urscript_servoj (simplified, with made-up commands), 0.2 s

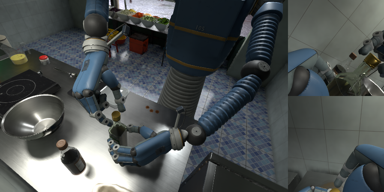R joints 105 28 58 70 -72 -24 51, 923 -104 293, 1 54 -84, 100 -3 0, 26, tips 26 39 198, 28 112 200, 11 70 119, -19 65 106. L joints 63 10 101 35 -20 -28 -22, 920 -93 144, -6 -94 -34, -100 7 0, 55, tips 27 -36 197, 36 -117 200, 7 -118 199, -22 -116 194. Torso joints 461. Camera 1167 117 708, -64 -30 -71, -48 88 7
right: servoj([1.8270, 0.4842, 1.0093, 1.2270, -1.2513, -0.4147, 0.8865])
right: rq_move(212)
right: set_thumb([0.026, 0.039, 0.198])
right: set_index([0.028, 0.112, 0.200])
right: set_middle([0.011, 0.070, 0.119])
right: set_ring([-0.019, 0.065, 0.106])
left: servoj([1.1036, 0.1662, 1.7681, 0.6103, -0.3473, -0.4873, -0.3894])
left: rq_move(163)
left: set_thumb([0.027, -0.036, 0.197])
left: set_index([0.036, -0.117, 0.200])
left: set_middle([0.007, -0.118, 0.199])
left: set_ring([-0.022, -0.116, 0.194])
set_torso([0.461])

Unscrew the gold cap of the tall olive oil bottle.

right: servoj([1.9853, 0.3841, 0.7313, 1.3247, -1.4498, -0.2906, 1.4000])
right: set_index([0.027, 0.111, 0.200])
left: servoj([1.1049, 0.1652, 1.7653, 0.6101, -0.3482, -0.4846, -0.3861])
left: rq_move(188)
left: set_thumb([0.028, -0.071, 0.188])
left: set_index([0.036, -0.095, 0.195])
left: set_middle([0.007, -0.108, 0.197])
left: set_ring([-0.022, -0.113, 0.193])
